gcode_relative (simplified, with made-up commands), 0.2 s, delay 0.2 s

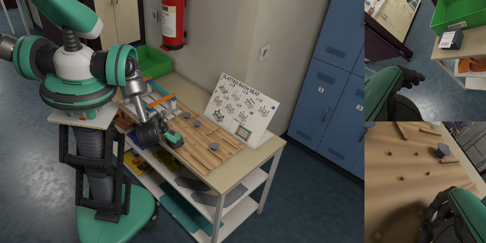R 165 -394 3, 0 0 -100, -5 -100 0, 10, tips 17 29 106, 18 64 107, 7 44 74, -10 40 66, -22 39 59. L 328 378 331, 0 0 -100, -100 -1 0, 96, tips 15 12 123, 21 -106 124, 4 -106 125, -13 -107 122, -28 -104 102. Base. Camera -1022 -634 1220, 75 13 -65, 18 -98 2

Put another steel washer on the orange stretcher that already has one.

T1 G91 G1 X0.3 Y-0.4 Z6.9 A0.0 B0.0 C0.0 S0.0
T1 M100 (middle) 0.0 0.1 -2.7
T1 M100 (ring) 0.0 0.0 -1.7
